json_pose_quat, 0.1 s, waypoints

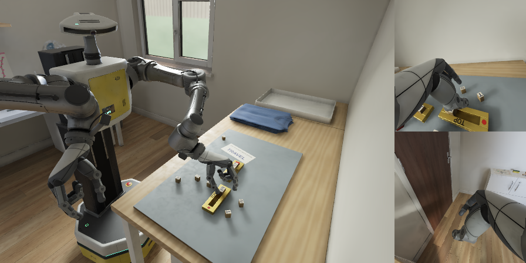R 501 -490 221, 52 -8 -85, -14 -99 0, 26, tips 14 21 134, 17 80 135, 7 47 80, -11 44 71. L 743 -167 87, 40 -25 -88, -87 -42 -27, 27, tips 14 -21 134, 16 -81 136, 7 -47 80, -11 -43 71. Base. Camera 863 -708 622, -34 80 -50, 91 41 2
{"right": {"position": [0.501, -0.490, 0.221], "rotation": [0.020, 0.959, -0.067, 0.275], "gripper": 0.026, "thumb": [0.014, 0.021, 0.134], "index": [0.017, 0.080, 0.135], "middle": [0.007, 0.047, 0.080], "ring": [-0.011, 0.044, 0.071]}, "left": {"position": [0.743, -0.167, 0.087], "rotation": [0.009, -0.807, 0.540, -0.240], "gripper": 0.027, "thumb": [0.014, -0.021, 0.134], "index": [0.016, -0.081, 0.136], "middle": [0.007, -0.047, 0.080], "ring": [-0.011, -0.043, 0.071]}, "base": [0.000, 0.000, 0.000]}

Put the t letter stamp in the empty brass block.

{"right": {"rotation": [0.021, 0.959, -0.067, 0.275], "thumb": [0.014, 0.022, 0.134], "middle": [0.007, 0.047, 0.079]}, "left": {"position": [0.746, -0.172, 0.085], "rotation": [-0.058, -0.817, 0.510, -0.264], "middle": [0.007, -0.047, 0.078], "ring": [-0.011, -0.043, 0.070]}, "base": [0.000, -0.001, 0.000]}
